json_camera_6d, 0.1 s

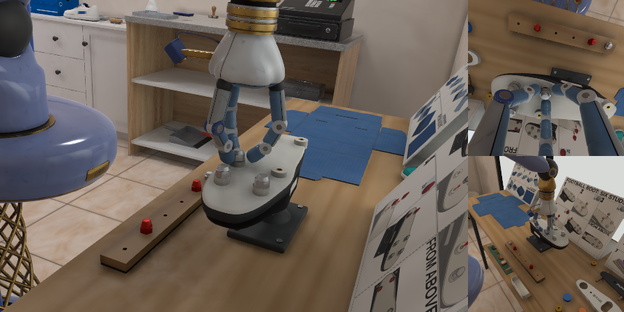R 6 -9 560, -9 92 39, 65 -24 72, 23, tips 0 -19 147, 17 10 146, -17 9 147. Base. Camera 356, 8 -92 -38
{"arm": {"position": [0.006, -0.009, 0.560], "rotation": [-0.751, -0.319, 0.578, 0.654, -0.237, 0.718], "gripper": 0.023, "thumb": [0.000, -0.019, 0.147], "index": [0.017, 0.010, 0.146], "middle": [-0.017, 0.009, 0.147]}, "base": [0.000, 0.000, 0.000]}

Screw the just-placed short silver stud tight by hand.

{"arm": {"position": [0.006, -0.008, 0.560], "rotation": [-0.970, -0.169, 0.174, 0.225, -0.358, 0.906], "gripper": 0.023, "thumb": [0.000, -0.019, 0.147], "index": [0.018, 0.010, 0.147], "middle": [-0.017, 0.010, 0.147]}, "base": [0.000, 0.000, 0.000]}
